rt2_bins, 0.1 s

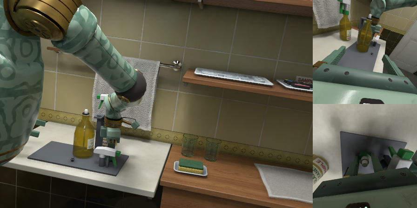R 488 -130 878, 1 0 -100, -78 -62 -1, 35. L 357 109 957, 56 -80 -19, -82 -57 1, 110. Base. Camera -447 -712 1369, 89 40 -24, 43 -89 13

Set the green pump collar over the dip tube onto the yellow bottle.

0 127 128 135 128 128 128 184 128 128 128 128 128 128 0 128 128 128
